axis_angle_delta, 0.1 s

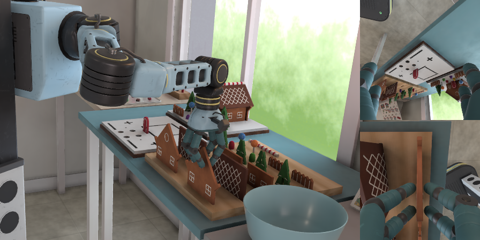R 174 -484 935, 0 0 -100, -86 51 0, 10, tips 19 -13 131, 19 13 131, -19 14 131, -19 -14 131. L 414 219 1057, 16 -51 -85, 97 25 3, 112, tips 19 66 131, 19 -66 131, -19 -66 131, -19 66 131. Base. Camera -769 -978 1352, 82 49 -29, 53 -85 6

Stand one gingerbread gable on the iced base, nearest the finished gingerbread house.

right gripper: 0.0; thumb: 0.0 0.6 0.0; index: 0.0 -0.6 0.0; middle: 0.0 -0.5 0.0; ring: 0.0 0.5 0.0
base: 0.0 0.0 0.0
